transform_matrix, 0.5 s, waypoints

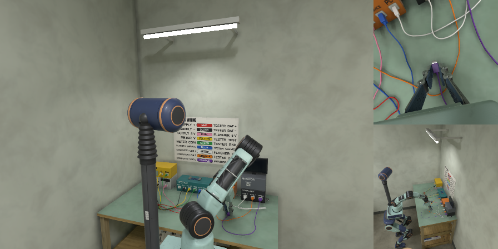R 553 -20 764, 37 -8 -93, -20 -98 0, 19. Base. Camera -753 -282 1510, 92 37 -15, 37 -93 -3
matrix: 0.907 -0.205 0.368 0.553 -0.190 -0.979 -0.077 -0.020 0.375 0.000 -0.927 0.764; gripper: 0.019
base: 0.000 0.000 0.000

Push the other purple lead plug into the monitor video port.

matrix: 0.910 -0.187 0.370 0.567 -0.173 -0.982 -0.070 -0.029 0.376 -0.001 -0.926 0.814; gripper: 0.000
